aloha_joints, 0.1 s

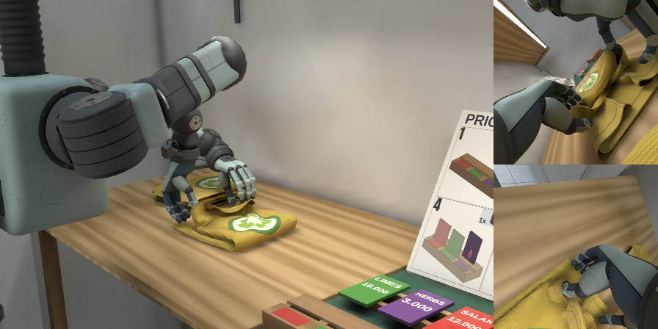R joints 106 -14 71 78 61 -21 -98, 399 112 44, 11 -45 -88, -21 86 -47, 37, tips 13 14 105, 18 64 105, 3 64 105, -11 64 102. L joints 88 36 63 65 6 -65 -117, 533 107 44, -8 -50 -86, 15 85 -51, 37, tips 13 -15 104, 18 -64 105, 3 -64 106, -10 -64 102. Torso joints 673. Base. Camera -318 -1037 465, 59 77 -23, 78 -62 -5
[1.531, 0.627, 1.095, 1.133, 0.103, -1.141, -2.042, 0.46, 0.013, -0.015, 0.104, 0.018, -0.064, 0.105, 0.003, -0.064, 0.106, -0.010, -0.064, 0.102, 1.848, -0.244, 1.240, 1.357, 1.064, -0.367, -1.708, 0.46, 0.013, 0.014, 0.105, 0.018, 0.064, 0.105, 0.003, 0.064, 0.105, -0.011, 0.064, 0.102, 0.673, 0.000, 0.000, 0.000]

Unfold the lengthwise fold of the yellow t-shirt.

[1.580, 0.626, 1.045, 1.158, 0.126, -1.115, -2.048, 0.46, 0.013, -0.015, 0.105, 0.018, -0.064, 0.105, 0.003, -0.064, 0.105, -0.010, -0.064, 0.102, 1.832, -0.210, 1.259, 1.381, 1.033, -0.349, -1.698, 0.45, 0.013, 0.014, 0.105, 0.018, 0.064, 0.105, 0.003, 0.064, 0.105, -0.011, 0.064, 0.102, 0.673, 0.000, 0.000, 0.000]
